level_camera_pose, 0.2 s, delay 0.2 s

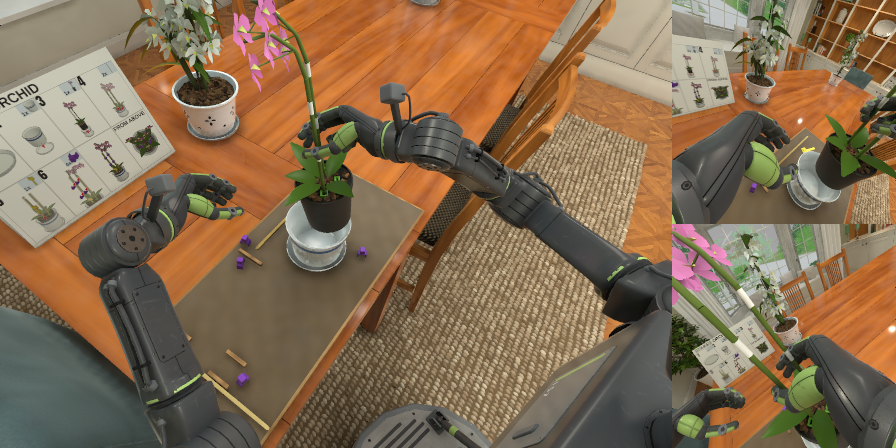R -17 450 509, -85 51 -10, -12 -1 99, 20, tips 15 27 123, 23 64 124, 6 59 123, -10 43 56, -22 41 51. L -147 528 442, 74 56 37, 44 0 -90, 32, tips 15 -23 124, 21 -70 125, 4 -70 125, -12 -71 122, -27 -73 109. Base. Camera 1573, 6 80 60, 100 -7 0
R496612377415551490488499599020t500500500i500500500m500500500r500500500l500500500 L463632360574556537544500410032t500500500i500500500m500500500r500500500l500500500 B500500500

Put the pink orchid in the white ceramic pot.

R492617377415552490488499599005t503515497i499494499m500496499r500499501l501500500 L463632360574557537544500410032
